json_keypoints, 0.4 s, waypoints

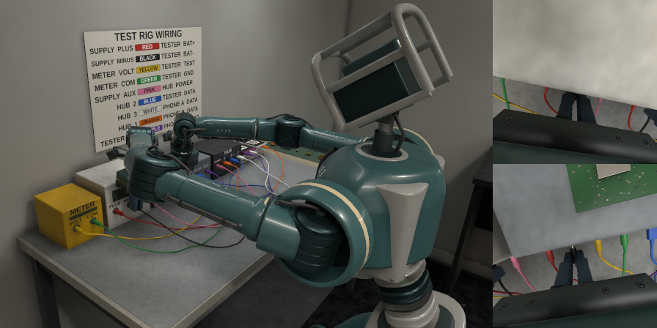R 626 -19 60, 17 1 -98, 0 -100 -1, 9. L 627 136 60, 17 -1 -98, 1 -100 1, 9. Base. Camera -198 774 611, 54 -75 -38, -80 -60 4
{"right": {"points": [604.8, -19.5, 178.5, 625.7, -4.3, 60.4, 625.7, -33.3, 60.3]}, "left": {"points": [605.8, 136.7, 178.2, 626.9, 121.3, 60.2, 626.6, 150.3, 59.9]}, "base": [0.0, 0.0, 0.000]}

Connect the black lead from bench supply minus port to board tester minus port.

{"right": {"points": [613.0, -19.6, 177.4, 634.7, -9.0, 59.4, 634.7, -29.0, 59.3]}, "left": {"points": [611.9, 137.9, 177.0, 634.0, 126.9, 59.1, 633.7, 146.9, 58.9]}, "base": [0.1, 0.0, 0.000]}
